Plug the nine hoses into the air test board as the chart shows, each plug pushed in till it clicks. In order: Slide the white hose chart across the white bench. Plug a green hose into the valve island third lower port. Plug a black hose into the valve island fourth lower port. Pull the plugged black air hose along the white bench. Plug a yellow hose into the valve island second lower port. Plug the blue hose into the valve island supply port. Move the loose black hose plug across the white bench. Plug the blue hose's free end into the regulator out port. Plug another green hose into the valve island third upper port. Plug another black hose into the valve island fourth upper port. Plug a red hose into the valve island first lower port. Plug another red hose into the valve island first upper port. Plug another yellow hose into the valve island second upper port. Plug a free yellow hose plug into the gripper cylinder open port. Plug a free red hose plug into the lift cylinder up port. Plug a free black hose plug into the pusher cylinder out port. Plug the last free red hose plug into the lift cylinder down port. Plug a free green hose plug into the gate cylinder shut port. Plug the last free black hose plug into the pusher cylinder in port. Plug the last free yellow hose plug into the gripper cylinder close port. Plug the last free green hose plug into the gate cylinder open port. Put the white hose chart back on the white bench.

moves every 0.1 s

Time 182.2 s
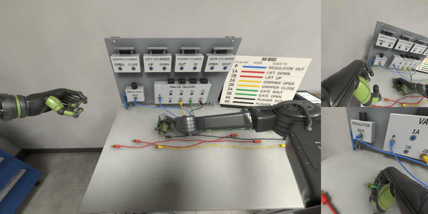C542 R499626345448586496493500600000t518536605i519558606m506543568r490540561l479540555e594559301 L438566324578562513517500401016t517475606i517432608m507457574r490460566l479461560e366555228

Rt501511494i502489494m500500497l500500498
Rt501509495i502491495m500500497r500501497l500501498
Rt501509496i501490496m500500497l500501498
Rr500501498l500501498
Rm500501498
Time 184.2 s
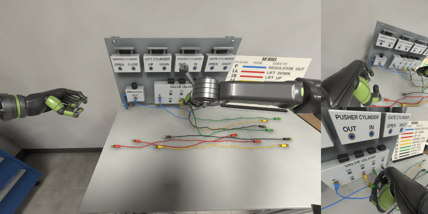C542 R534586354460584536576509564000t518537605i519558607m506545563r490543556l478542551e603539293 L437566324578561513517500401016t517475606i517432608m507457574r490460566l479461560e366555228

R546495515498528502500
R535502517499528502500t503519488i504481487
R521510519499528502500t503520487i505481486
R509516520499528502500t502519488i504481487
R502517519499525502500t503520487i505481486
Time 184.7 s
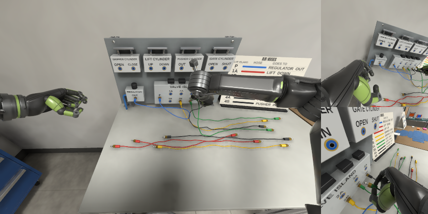C542 R547591365480584550598514517000t518537606i518557608m506545563r490543556l478542551e598540297 L437566324578562513517500401016t517475606i517432608m507457574r490460566l479461560e366555228

R499515516500521501500t502516490i503484489m500500499l501501499
R499509509500514501500t502513493i503487492r500501499
Rt501510495i502489494
R502500499501501500500i502490494
R502499499
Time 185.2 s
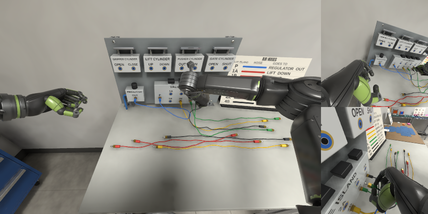C542 R548594368488584553599514500000t518536606i519557608m506545562r490544555l478543550e590542302 L438566323578562513517500401016t517475606i517432608m507457574r490460566l479461560e367555228

Rm500500501r500499500l500499501
hold
hold
hold
hold
